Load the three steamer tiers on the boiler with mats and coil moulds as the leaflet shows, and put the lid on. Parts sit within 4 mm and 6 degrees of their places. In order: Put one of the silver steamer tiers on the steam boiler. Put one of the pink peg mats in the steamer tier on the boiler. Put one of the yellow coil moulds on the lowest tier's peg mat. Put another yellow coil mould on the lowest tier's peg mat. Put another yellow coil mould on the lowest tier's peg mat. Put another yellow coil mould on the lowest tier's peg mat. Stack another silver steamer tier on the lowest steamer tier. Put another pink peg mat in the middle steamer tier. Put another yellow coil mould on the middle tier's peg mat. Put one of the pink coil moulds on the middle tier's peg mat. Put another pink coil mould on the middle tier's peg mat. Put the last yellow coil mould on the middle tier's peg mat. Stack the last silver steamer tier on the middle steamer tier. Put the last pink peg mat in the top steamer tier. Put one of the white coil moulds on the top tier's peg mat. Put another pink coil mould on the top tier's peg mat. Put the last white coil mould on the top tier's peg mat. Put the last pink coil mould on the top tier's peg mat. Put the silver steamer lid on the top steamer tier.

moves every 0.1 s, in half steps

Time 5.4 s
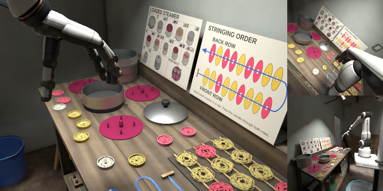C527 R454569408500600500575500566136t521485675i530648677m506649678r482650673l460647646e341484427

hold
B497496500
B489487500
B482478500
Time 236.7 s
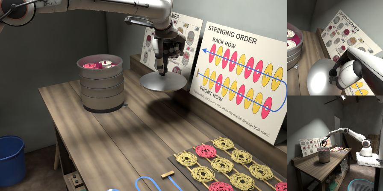C527 R513596512501600500536500593015t521540677i522590678m509563589r486560580l469559573e410525443

R438416522
R425430527500498502500
R416440532500496502500
R412454533
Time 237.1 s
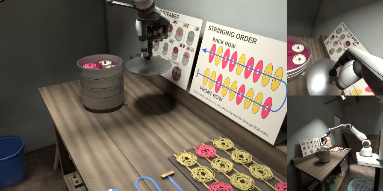C527 R496582518501600500534500594015t521540677i522590678m509563589r486560580l469559573e397511442

R407460534500496502500
R403470535500496502500
R403476535500496502500
R403484537500496502500
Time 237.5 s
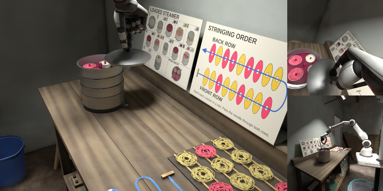C527 R476577526501600500532500595015t521540677i522590678m509563589r486560580l469559573e383500441

R403488537500496502500
R401496537500496502500
R403500535500496500500
R416506530500496500500
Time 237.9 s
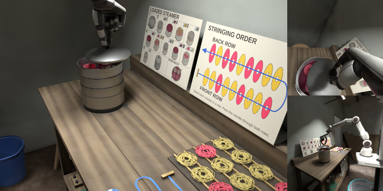C527 R455577534501600500529500596015t522540677i522590678m509563589r486560580l469559573e370493439

R434512523
R458516514
R479516504
R494508499
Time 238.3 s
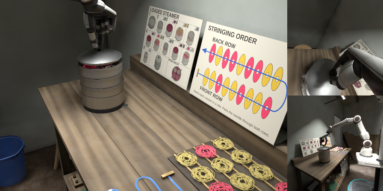C527 R447581537501600499529500596015t522540677i522590678m509563589r486560580l469559573e365491439

R498500498
hold
hold
hold
hold
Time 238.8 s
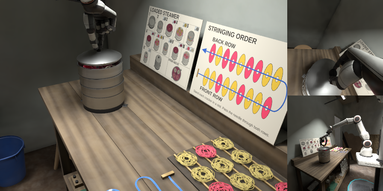C527 R447581537501600500529500596015t522540677i522590678m509563589r486560580l469559573e365491439

R501498496
hold
hold
hold
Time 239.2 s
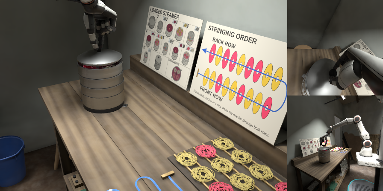C527 R447581537501600500529500596015t522540677i522590678m509563589r486560580l469559573e366491439

R500498498
R500502498
R500504498
R498504498500498502500
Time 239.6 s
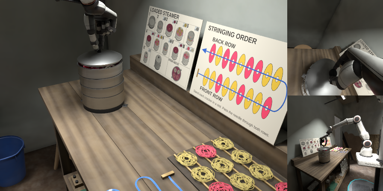C527 R447582537500600500528500596015t522540677i522590678m509563589r486560580l469559573e366491439

R498504498
R500506500
R500506500
R498506498
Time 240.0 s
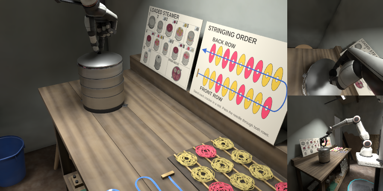C527 R447584537500600499528501596015t522540677i522590678m509563589r486560580l469559573e367492440

R498506498
R498506498
R498506498
R498504498
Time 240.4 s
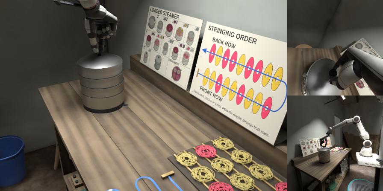C527 R447586537500600499528501596015t522540677i522590678m509563589r486560580l469559573e367492440

R498502498
hold
hold
R498498498
hold
hold
hold
R498496498
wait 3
R498498498t501514496i502487496m500501500
Rt500504499i500496499m500501500
Rt500499500i500501500m500499500r501500500l499500500
Rt500499500i500501500m500499500
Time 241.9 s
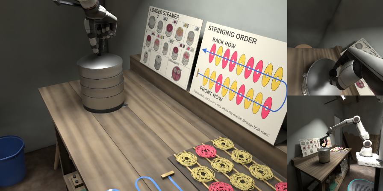C527 R447585537500600500528501596018t521538677i521592679m510563589r486560580l468559573e367492440

R500498498t500498500i500501500
Rt500498500i499502500
Rt500494500i500507500m500500503r500499502l501500502
Rt500493500i500508500m500496506r500496505l502496504
Rt500496500m499499509r499498508l501498504
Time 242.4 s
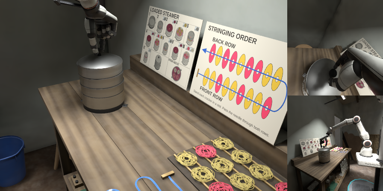C527 R447586537500600499528501596026t521533677i521598679m510561592r487558582l469558575e367492440

Rt500500499m499500509r499499506l501498507
Rt500501500m500501508r500500504l501499506
Rt500501500i500499499m500501507r500500503l501499505
R498494498t500498500i500501499m500500503r500500503
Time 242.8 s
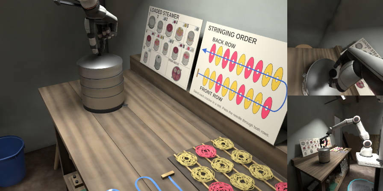C527 R447586537500600499528501596027t521532677i521601678m509561603r486557590l470555582e367492440

R498482498m500501502r500500503l500500502
R498464498r500500503l500500502
R497442495
R492428488
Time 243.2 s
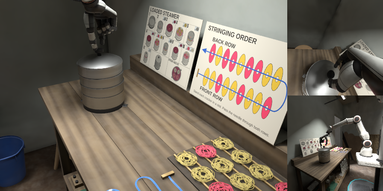C527 R447578537500600500528500596030t521531676i521602678m509562605r486557593l469555585e366491439

R477432473
R462444455
R449462441
R443478437
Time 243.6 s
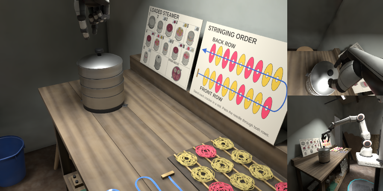C527 R440566528500600500528500596030t521530676i521602678m509562605r486557593l469555585e356487430

R451490449498500502500
R466496465
R484500480
hold
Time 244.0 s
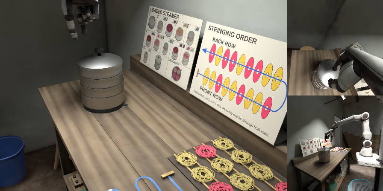C527 R432565520501600500528500596030t521530676i521602678m509562605r486557593l469555585e348485423

hold
hold
hold
hold
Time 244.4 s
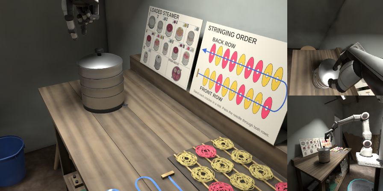C527 R432565520500600499528501596030t521530676i521602678m509562605r486557593l469555585e348485424

hold
hold
hold
hold
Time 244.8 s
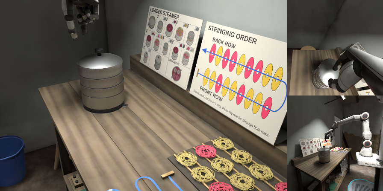C527 R432565520500600499528501596030t521530676i521602678m509562605r486557593l469555585e348485424

hold
hold
hold
hold
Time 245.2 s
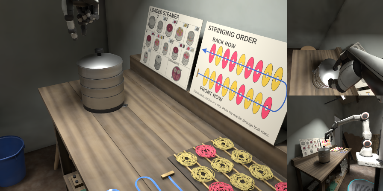C527 R432565520500600499528501596030t521530676i521602678m509562605r486557593l469555585e348485424

done
